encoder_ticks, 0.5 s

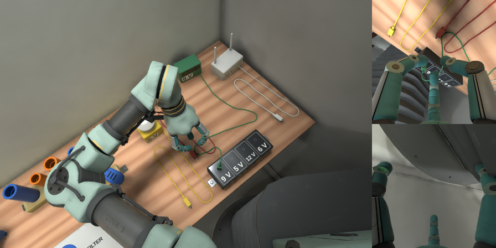R joints -32 7 -10 70 8 -36 4, 46 -231 372, 12 0 -99, 94 32 11, 142, tips 0 -82 147, 71 41 147, -71 41 147. L joints 62 58 -59 116 -127 127 26, 366 272 908, -25 -18 -95, 93 23 -29, 26, tips 0 21 147, 18 -11 147, -19 -11 147. Torso joints 345. Camera 130 240 1539, 42 7 -90, -9 -99 -11
1685,2132,1937,2846,2139,1643,2090,142,0,-82,147,71,41,147,-71,41,147,2752,2710,1375,3370,599,3498,2344,26,0,21,147,18,-11,147,-19,-11,147,345

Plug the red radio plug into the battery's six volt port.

1685,2132,1937,2846,2139,1644,2089,142,0,-82,147,71,41,147,-71,41,147,2748,2640,1323,3159,522,3588,2588,27,0,21,147,18,-11,147,-19,-11,147,345
